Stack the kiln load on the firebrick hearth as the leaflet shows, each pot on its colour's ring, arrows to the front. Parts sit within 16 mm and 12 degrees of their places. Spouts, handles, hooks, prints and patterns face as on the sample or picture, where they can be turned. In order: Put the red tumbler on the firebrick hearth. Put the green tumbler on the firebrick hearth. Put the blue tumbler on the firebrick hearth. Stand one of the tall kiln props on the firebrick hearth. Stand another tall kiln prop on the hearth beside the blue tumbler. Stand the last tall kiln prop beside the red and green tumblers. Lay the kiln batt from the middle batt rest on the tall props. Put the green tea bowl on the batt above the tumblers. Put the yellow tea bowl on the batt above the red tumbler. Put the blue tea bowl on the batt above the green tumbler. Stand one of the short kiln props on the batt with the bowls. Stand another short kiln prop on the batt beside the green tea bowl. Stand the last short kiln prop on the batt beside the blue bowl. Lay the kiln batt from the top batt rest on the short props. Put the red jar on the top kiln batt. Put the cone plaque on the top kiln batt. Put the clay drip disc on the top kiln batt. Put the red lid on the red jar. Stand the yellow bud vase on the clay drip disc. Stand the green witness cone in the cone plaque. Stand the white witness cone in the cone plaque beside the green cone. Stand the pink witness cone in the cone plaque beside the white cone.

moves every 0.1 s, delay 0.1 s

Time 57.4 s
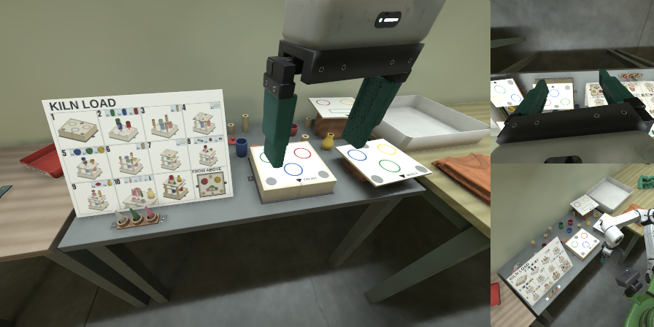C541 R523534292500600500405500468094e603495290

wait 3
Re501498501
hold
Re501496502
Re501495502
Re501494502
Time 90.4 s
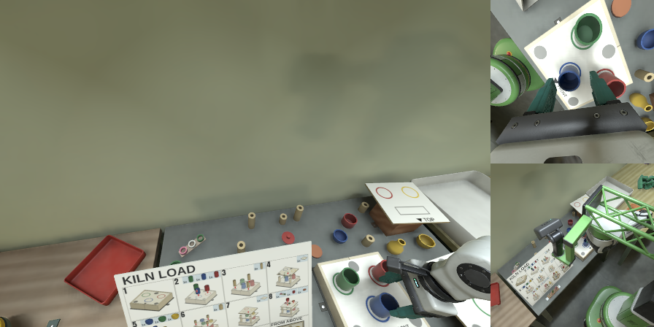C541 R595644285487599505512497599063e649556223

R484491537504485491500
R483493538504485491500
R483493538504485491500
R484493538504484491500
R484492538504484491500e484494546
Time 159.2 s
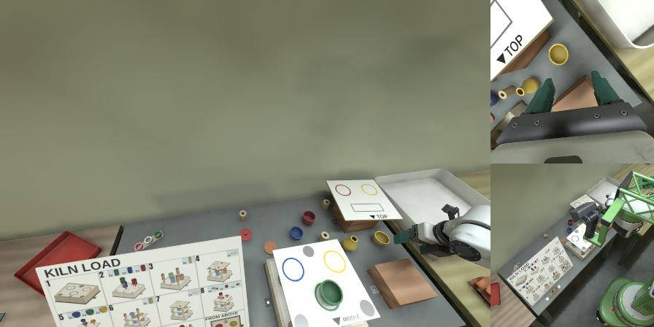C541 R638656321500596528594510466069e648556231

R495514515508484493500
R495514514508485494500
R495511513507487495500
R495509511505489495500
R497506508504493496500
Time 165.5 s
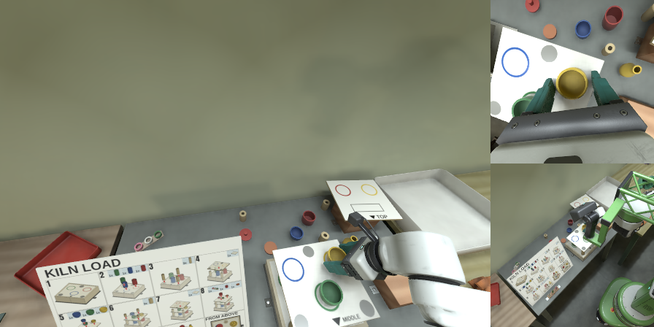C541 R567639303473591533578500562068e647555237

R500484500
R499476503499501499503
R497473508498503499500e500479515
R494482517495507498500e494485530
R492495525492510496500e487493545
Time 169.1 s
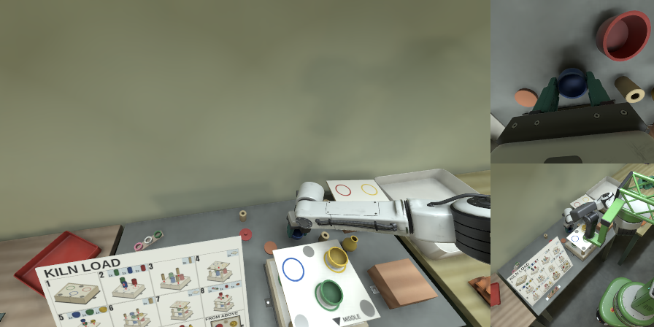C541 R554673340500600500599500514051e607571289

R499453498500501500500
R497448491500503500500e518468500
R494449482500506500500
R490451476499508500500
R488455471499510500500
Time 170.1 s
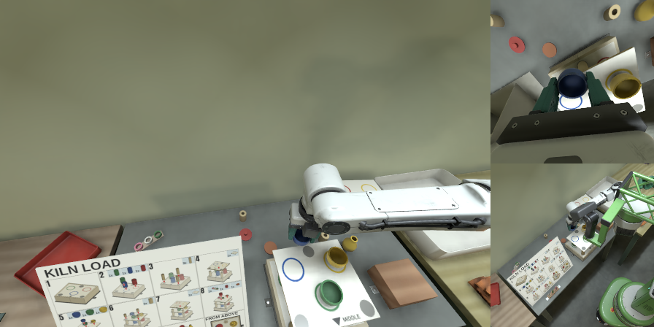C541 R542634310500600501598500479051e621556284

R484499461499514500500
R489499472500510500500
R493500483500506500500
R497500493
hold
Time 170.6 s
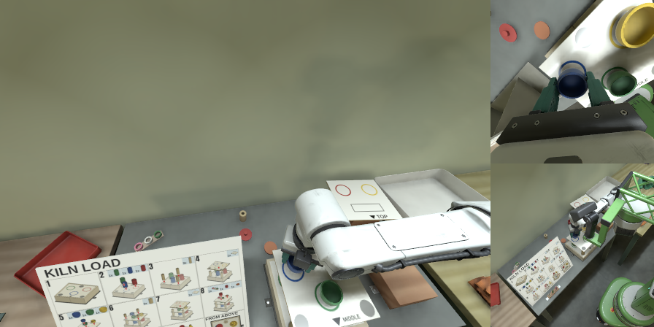C541 R537634297500600500593500463051e620562283

hold
R500504500
R500508500
R500510499
R501510500
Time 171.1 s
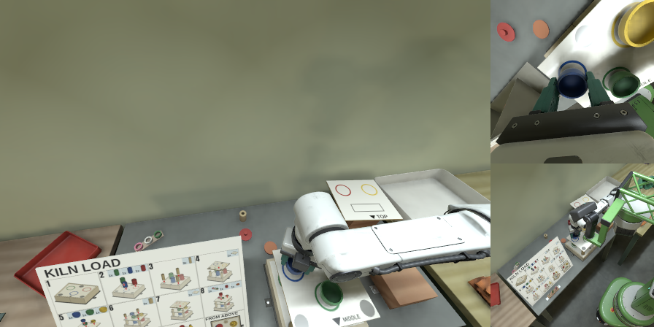C541 R537637297500600500593500463051e620564282

R501507500
R500505500500500500517
hold
hold
hold
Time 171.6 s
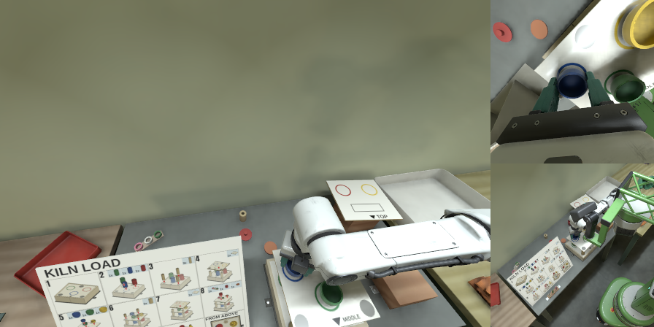C541 R537639297500600500593500463051e620565282

hold
hold
hold
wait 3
R500491500
R500482500500501501480
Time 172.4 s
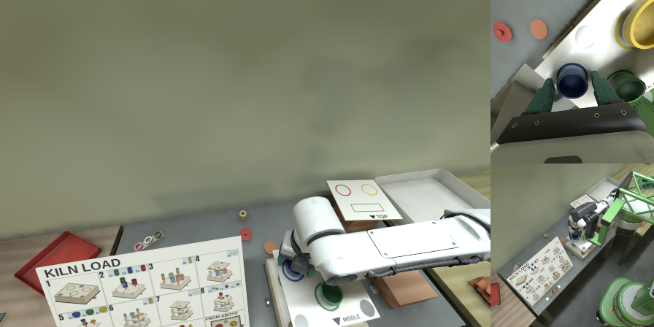C541 R537639297500600500593500463068e620564282

R497477504499503501500
R494476510499507502500
R490483516498512504500
R487492520498516506500
R484498523497517506500
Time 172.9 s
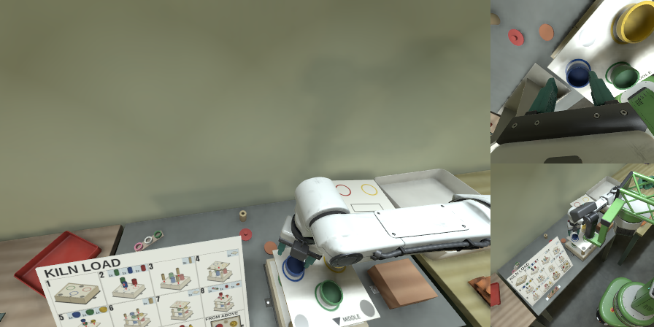C541 R533629302495600498587503451050e619562284

R484500524497517506500
R485502525498518506500
R485504525498518506500
R484508525498518507500
R484513525498518507500e488516501
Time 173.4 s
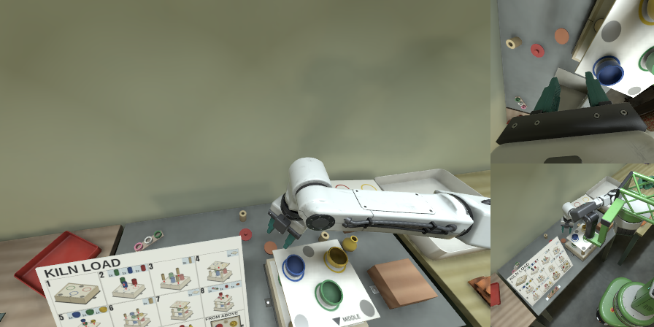C541 R525630316483599497566509425048e614570285

R485516525498518506500
R485518525498518506500
R484519525498518507500
R485519525498518507500
R485519525497518506500
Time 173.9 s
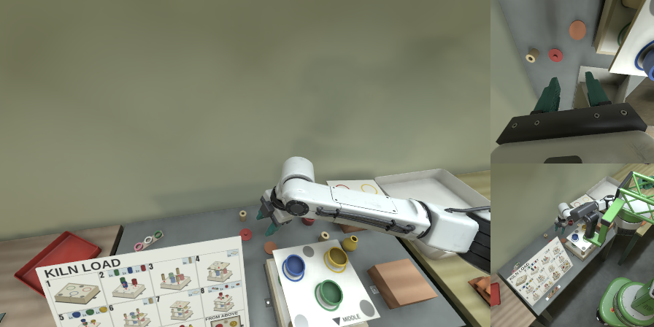C541 R516639329471596500535511407048e606580284

R485519526498518506500
R485520526498518506500
R485519525498518506500
R485519525498518506500
R485519526498518507500e480513501
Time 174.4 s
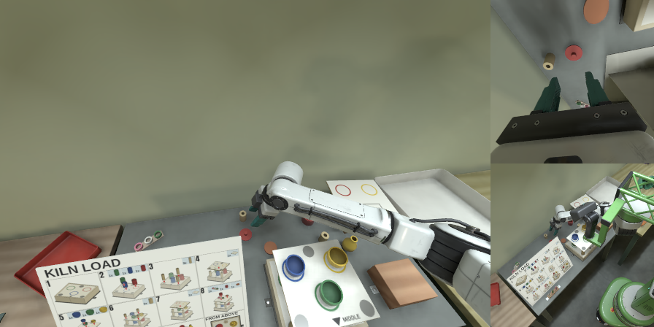C541 R508650343461592506501508400048e595590284

R485519526498517507500
R485518526498517506500
R487516523498516505500
R489513519499514504500
R493509513500510503500
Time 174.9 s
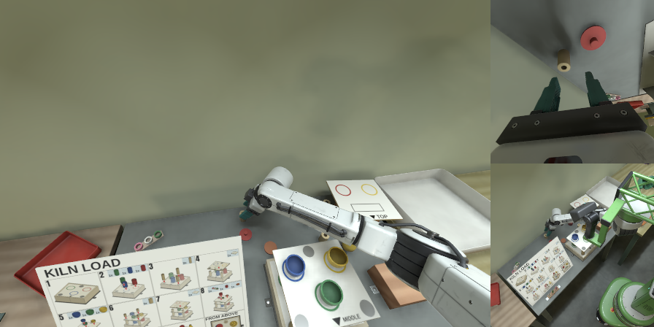C541 R500660356455588515470501405048e584595285

R495505509500506502500
R498503504
hold
hold
hold
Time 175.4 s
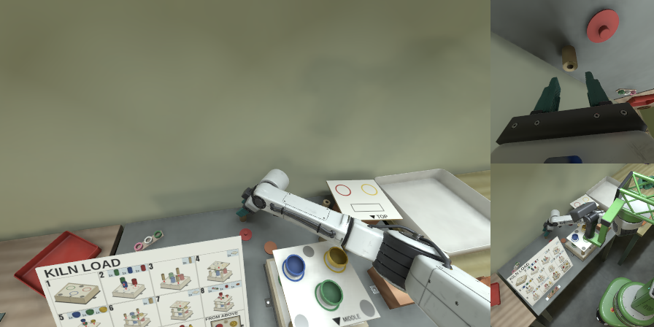C541 R499662360454587518463500407048e581596285

R500507500
R500516500
R499525500
R500528501500500500477
R500524500e491503499
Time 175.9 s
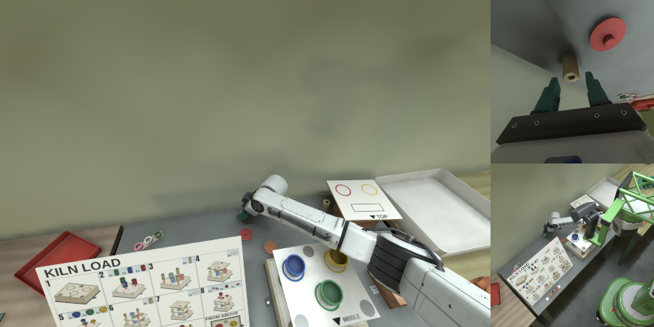C541 R498672360454587518463500407048e577598284

R500516499e494501500
R501507500
hold
hold
hold
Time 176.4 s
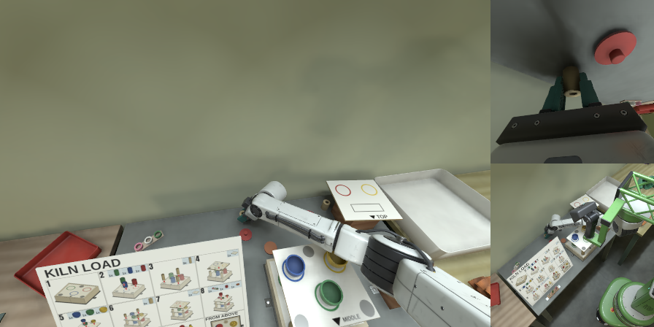C541 R499676360454587518463500407029e575599284

hold
R500500500500500500494
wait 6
R500492498
R501482495500498500500
R505471485500493500500
R510464474500487501500e534494493
R512463465500483501500e538491492
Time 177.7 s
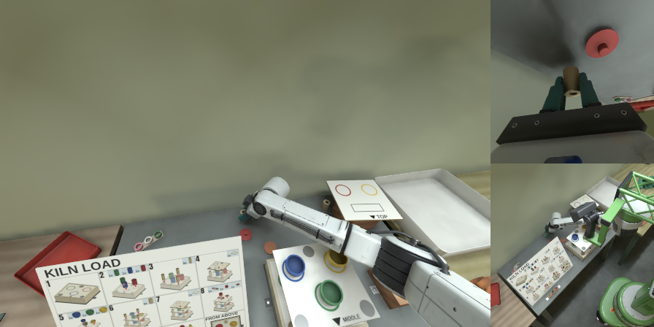C541 R500667355453587515470500405029e581598283

R514466460500481500500
R514467459499480500500
R514468459499480500500
R515468459499480500500
R515468459499480500500e528482496
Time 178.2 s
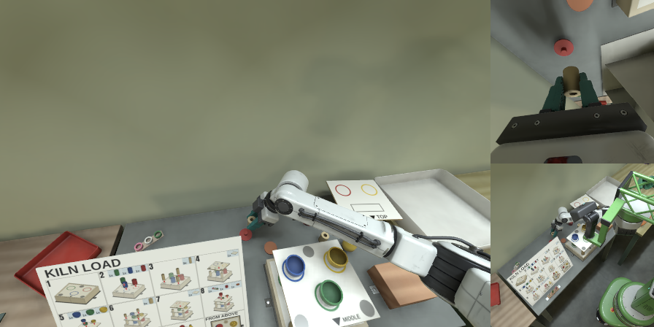C541 R508648332450587497507501400029e602592277

R515468459500480500500e526480498
R515469459500479500500
R515470459499480500500
R516471459499480500500
R516475459499480500500
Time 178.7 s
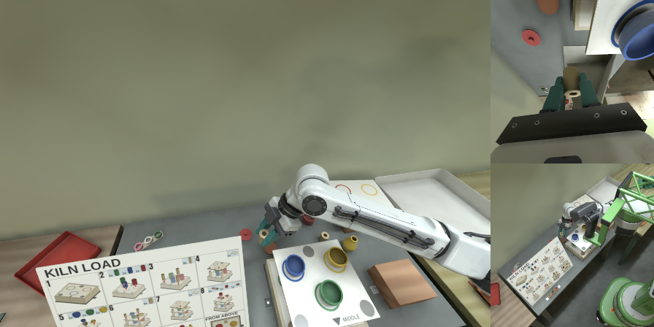C541 R517632310455587480542501409029e615583275

R515480460499480500500
R516487460499480500500
R516492459499480500500
R516498460500480500500e512490493
R516502461500480500500
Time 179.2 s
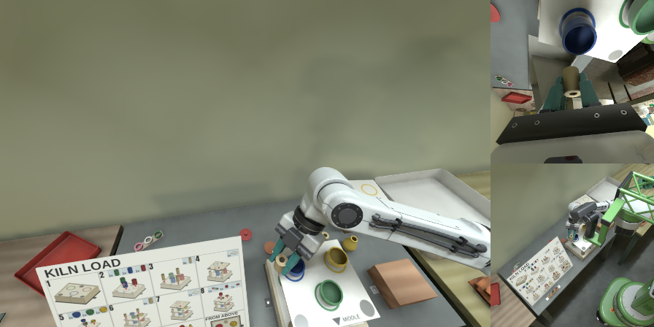C541 R525626289465587465572501431029e623577271

R517507461499480500500
R516511461499481500500
R515514465500483500500
R513513471500486500500
R508510480500490500500
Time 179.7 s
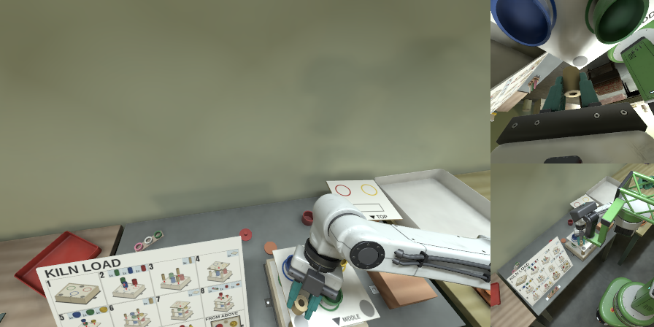C541 R534632270478587455591501457029e627576266

R505506488500494499500
R503502494500497499500
R501500498500499500500
hold
hold
R500504502
